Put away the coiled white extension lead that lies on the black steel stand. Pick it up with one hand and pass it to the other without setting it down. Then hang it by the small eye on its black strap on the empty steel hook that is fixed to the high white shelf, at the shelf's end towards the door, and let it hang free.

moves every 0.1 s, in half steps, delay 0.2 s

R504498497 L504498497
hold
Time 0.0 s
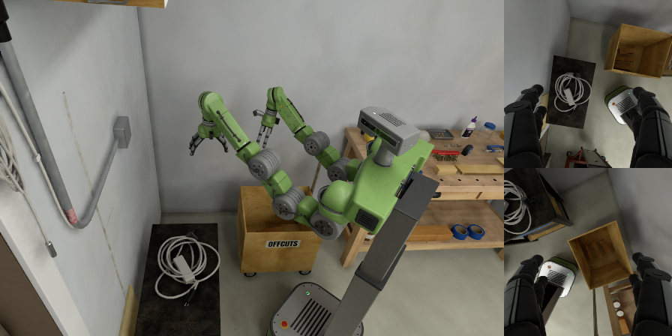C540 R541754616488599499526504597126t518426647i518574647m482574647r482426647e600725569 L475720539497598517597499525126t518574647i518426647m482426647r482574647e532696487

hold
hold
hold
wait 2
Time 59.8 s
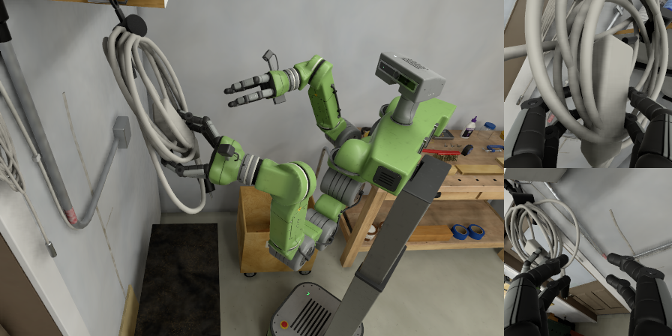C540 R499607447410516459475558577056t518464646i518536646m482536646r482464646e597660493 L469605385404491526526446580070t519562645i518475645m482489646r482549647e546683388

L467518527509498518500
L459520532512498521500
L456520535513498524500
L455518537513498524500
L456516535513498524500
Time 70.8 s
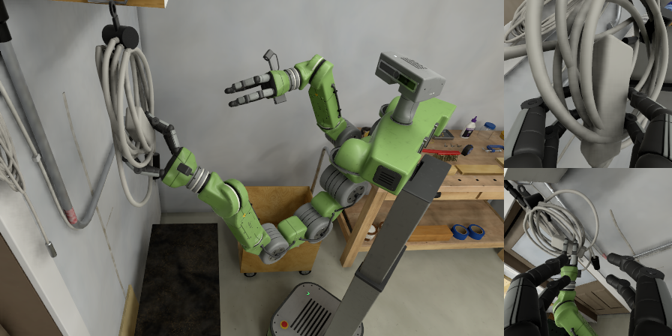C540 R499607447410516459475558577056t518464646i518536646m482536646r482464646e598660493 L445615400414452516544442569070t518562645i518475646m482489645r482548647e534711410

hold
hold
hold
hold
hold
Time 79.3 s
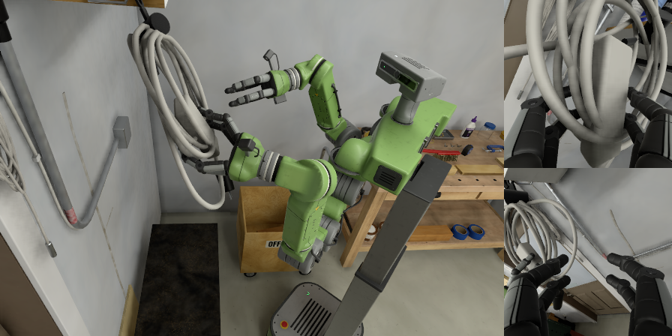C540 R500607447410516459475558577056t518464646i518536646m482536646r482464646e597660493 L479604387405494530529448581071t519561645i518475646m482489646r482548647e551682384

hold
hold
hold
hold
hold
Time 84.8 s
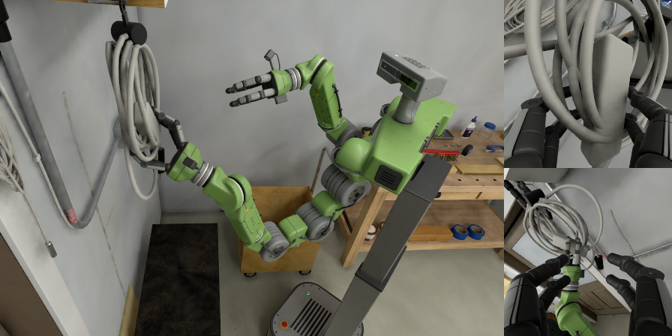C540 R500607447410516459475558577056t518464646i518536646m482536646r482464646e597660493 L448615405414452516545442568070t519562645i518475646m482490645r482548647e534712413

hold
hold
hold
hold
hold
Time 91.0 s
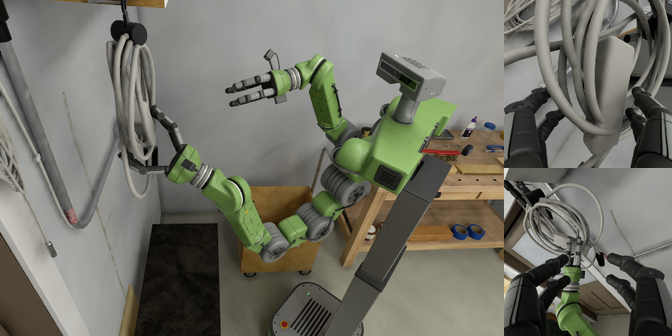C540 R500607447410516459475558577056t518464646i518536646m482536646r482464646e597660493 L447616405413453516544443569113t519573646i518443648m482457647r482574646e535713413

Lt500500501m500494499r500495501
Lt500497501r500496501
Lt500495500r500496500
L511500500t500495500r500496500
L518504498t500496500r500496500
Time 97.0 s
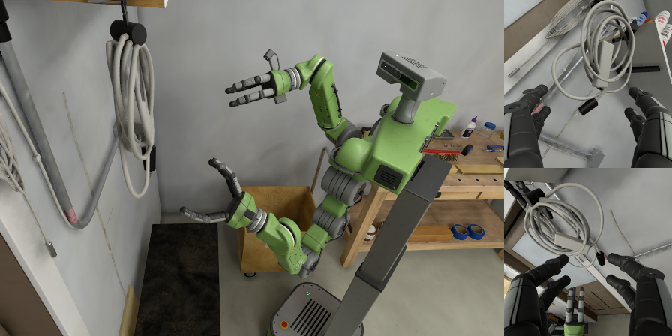C540 R500607448410516459475558577056t518464646i518536646m482536646r482464646e597660493 L482645398413453516544443569119t518568647i518432647m482432647r482568647e565739417

hold
hold
hold
hold
hold
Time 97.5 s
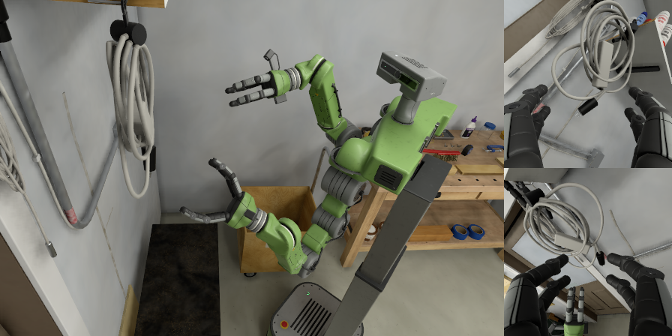C540 R500607448410516459475558577056t518464646i518536646m482536646r482464646e597660493 L482645398413453516544443569119t518568647i518432647m482432647r482568647e565739417

hold
hold
hold
hold
hold
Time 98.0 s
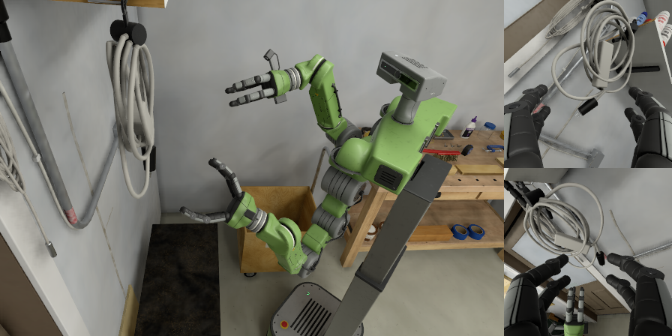C540 R500607448410516459475558577056t518464646i518536646m482536646r482464646e597660493 L482645398413453516544443569119t518568647i518432647m482432647r482568647e565739417

done
